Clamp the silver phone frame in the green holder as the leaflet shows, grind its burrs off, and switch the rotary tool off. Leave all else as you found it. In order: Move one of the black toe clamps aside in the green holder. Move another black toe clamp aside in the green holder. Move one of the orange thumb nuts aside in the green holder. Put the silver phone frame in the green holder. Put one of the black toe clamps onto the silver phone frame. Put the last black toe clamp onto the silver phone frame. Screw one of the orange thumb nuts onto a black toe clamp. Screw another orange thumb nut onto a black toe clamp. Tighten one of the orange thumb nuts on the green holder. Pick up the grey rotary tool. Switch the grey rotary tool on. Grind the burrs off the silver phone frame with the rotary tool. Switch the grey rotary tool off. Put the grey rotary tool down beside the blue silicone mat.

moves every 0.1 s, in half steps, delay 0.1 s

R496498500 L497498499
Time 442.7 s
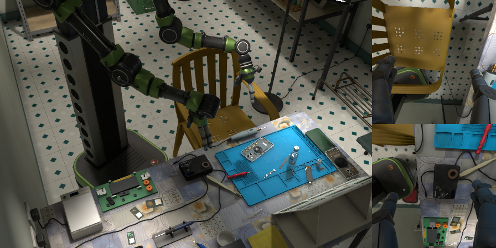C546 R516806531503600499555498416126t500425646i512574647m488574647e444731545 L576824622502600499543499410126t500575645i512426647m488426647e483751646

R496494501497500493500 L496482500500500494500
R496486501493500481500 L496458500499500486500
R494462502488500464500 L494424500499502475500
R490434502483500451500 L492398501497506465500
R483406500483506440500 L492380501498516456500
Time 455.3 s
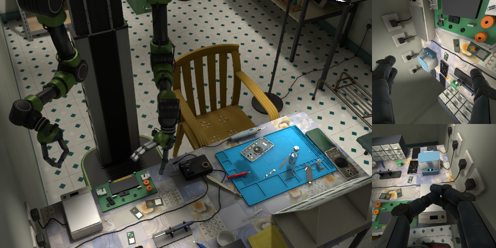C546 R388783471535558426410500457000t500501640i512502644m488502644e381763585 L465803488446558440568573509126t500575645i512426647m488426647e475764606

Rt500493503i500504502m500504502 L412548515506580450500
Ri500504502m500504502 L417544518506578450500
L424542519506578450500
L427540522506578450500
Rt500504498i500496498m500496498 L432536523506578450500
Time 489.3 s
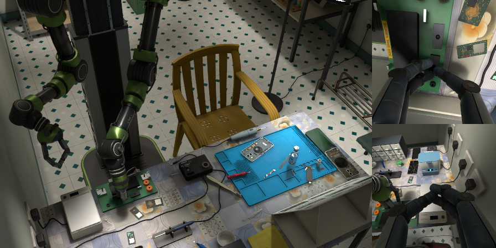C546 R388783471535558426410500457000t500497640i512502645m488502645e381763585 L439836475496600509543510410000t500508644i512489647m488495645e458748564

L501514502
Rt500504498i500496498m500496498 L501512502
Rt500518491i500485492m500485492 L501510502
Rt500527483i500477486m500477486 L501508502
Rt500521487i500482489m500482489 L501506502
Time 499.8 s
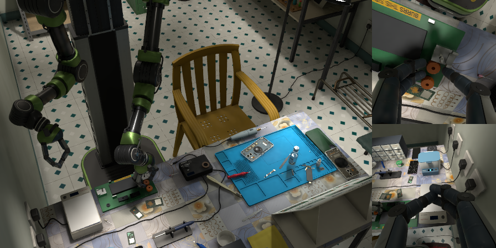C546 R388783471535558426410500457000t500500638i512500644m488500644e381763585 L462840496501600499576500565027t500523645i512478646m488478646e463748562

Rt500505498i500495498m500495498
Rt500499501i500499500m500499500
Rt500494503i500504502m500504502 Lt500496500i500505500m500504500
Rt500491504i500506503m500506503
Lt500496500m500504500
Lt500496500i500505500m500504500
Rt500504498i500496498m500496498 Lt500501500i500505500m500504500
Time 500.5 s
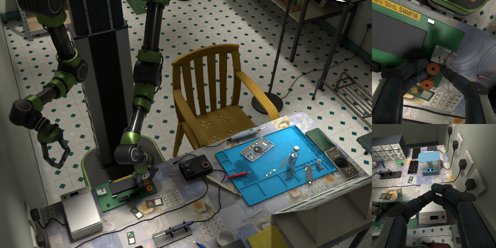C546 R388783471535558426410500457000t500493642i512505646m488505647e381763585 L462840496501600499576500565020t500519645i512482647m488482646e464748562

Rt500518491i500485492m500485492 Lt500499500i500501500m500501500
Rt500527483i500477486m500477486 Lt500496499i500502499m500502499
Rt500521487i500482489m500482489 Lt500492497i500504498m500504498
Rt500511494i500489494m500489494 Lt500491497i500506498m500505498
Rt500505497i500494497m500494497 Li500506498m500506498
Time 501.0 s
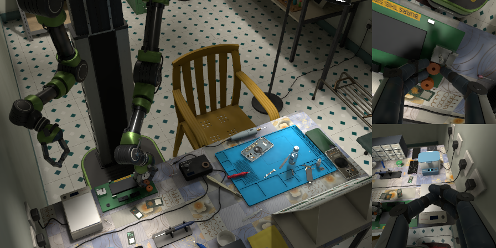C546 R388783471535558426410500457000t500501638i512499643m488499643e381763585 L462840496501600499576500565018t500518645i512484647m488484646e464748562

Rt500499501i500499500m500499500
Rt500493503i500504502m500504502 Li500507498
Rt500491504i500506503m500506503
hold
hold
Rt500504498i500496498m500496498
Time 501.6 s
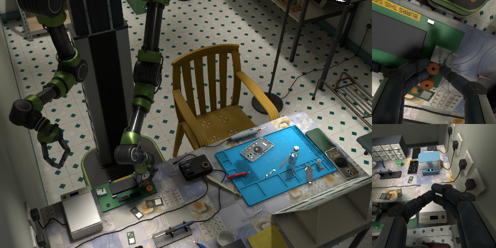C546 R388783471535558426410500457000t500493642i512505647m488505647e381763585 L462840496500600499576500565016t500517645i512484647m488484646e464748562

Rt500518490i500485492m500485492
Rt500527482i500477486m500477486
Rt500520487i500482489m500482489
Rt500510494i500489494m500489494 L499498503
Rt500504499i500495498m500495498 L501494502
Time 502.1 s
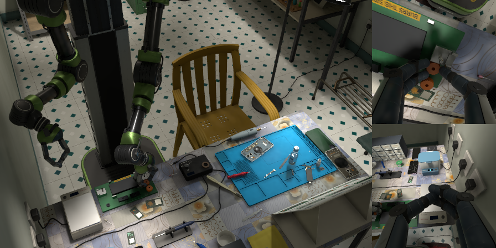C546 R388783471535558426410500457000t500500638i512499643m488499643e381763585 L462840496500600499576500565016t500517645i512484647m488484646e464748562

Rt500499501i500500501m500500501 L501490502
Rt500493503i500504502m500504502 L501486502t500495499i500505498m500503499
Rt500491504i500506503m500506503 L501482502i500502499m500502500
Ri500505502m500505502 L501474502t500497499
L501468502
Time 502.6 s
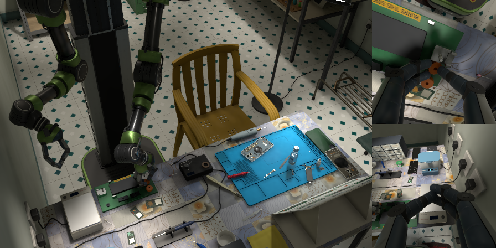C546 R388783471535558426410500457000t500496640i512502645m488502646e381763585 L462838496500600500576500565010t500514644i512488645m488487645e464749563

Rt500505498i500496498m500496498 L501468504i500502500
Rt500518490i500485492m500485492 L501476504
Rt500527482i500477486m500477486
Rt500521487i500482489m500482489
Rt500511494i500489494m500489494 Lm500503499
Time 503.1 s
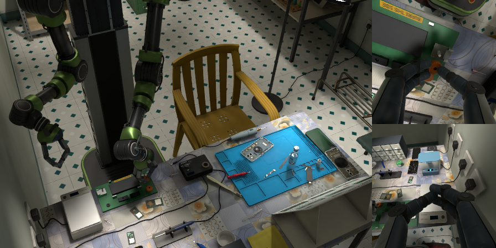C546 R388783471535558426410500457000t500499638i512500644m488500644e381763585 L462833496500600499576500565010t500514644i512487646m488487646e464751566

Rt500505498i500494497m500494497
Rt500499501i500499500m500499500
Rt500494503i500504502m500504502 L492484497500506500500
Rt500491504i500506503m500506503 L480462487501514502500
L461452472501538502500
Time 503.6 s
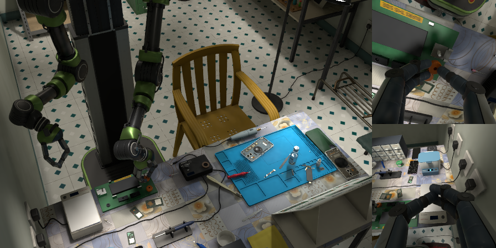C546 R388783471535558426410500457000t500498640i512501645m488501645e381763585 L462833496500600500577500564010t500514644i512487646m488487646e464751566

L442456461501568502500
Rt500504498i500496498m500496498 L427470451500596500500
Rt500518491i500485492m500485492 L419484446500612500500
Rt500527483i500477486m500477486 L417492442499618498500
Rt500521487i500482489m500482489 L415496441498618501500t500495499i500503499
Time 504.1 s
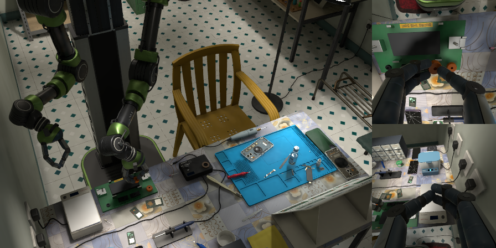C546 R388783471535558426410500457000t500496641i512502645m488502645e381763585 L451826488499600500597500522010t500514644i512487646m488487646e458749564

Rt500511493i500489494m500489494 L417498442498618501500i500504499m500504499
Rt500505497i500494497m500494497 L418498444498614501500t500494498
Rt500499501i500499500m500499500 L424502448498608501500
Rt500494503i500504502m500504502 L432508454498598501500t500493497i500505498m500505498
Rt500491504i500506503m500506503 L444518462496586501500
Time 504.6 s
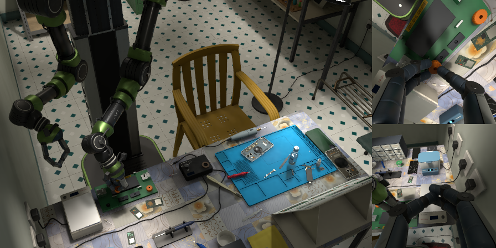C546 R388783471535558426410500457000t500499639i512501644m488501644e381763586 L434825476500600501583501444009t500514644i512488646m488488646e451745562

Rt500492503 L459528473496574501500
L472538483496558501500
Rt500504498i500496498m500496498 L480540488499538503500
Rt500518491i500485492m500485492 L489534494499522503500
Rt500527483i500477486m500477486
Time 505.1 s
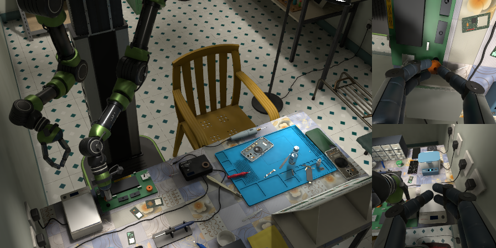C546 R388783471535558426410500457000t500492642i512505647m488505647e381763586 L425831470501600500546500411009t500514644i512488646m488488645e449742558

Rt500521487i500482489m500482489
Rt500511494i500489494m500489494 Lt500496499i500503499m500502500
Rt500505497i500494497m500494497
Rt500499501i500499500m500499500
Rt500494503i500504502m500504502 Lm500503499
